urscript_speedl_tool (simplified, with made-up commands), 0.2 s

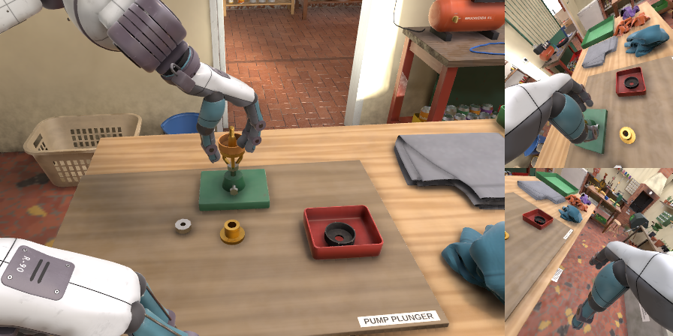R -135 365 195, 0 100 0, 100 0 3, 119, tips 21 -14 152, 30 130 154, 6 130 155. L -40 394 618, 0 100 1, -82 1 -58, 48, tips 21 -23 153, 33 -92 154, 9 -91 155. Camera 581, 0 58 81, 100 0 0

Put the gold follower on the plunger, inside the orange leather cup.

right: speedl(in_tool([0.000, 0.000, 0.000, 0.00, 0.00, 0.00]), a=5)
right: rq_move(0)
right: set_thumb([0.000, 0.000, 0.000])
right: set_index([0.000, 0.000, 0.000])
right: set_middle([0.000, 0.000, 0.000])
left: speedl(in_tool([0.121, 0.082, 0.168, 0.00, 0.00, 0.00]), a=5)
left: rq_move(170)
left: set_thumb([0.000, -0.012, -0.005])
left: set_index([0.000, 0.005, 0.000])
left: set_middle([0.000, 0.000, 0.000])
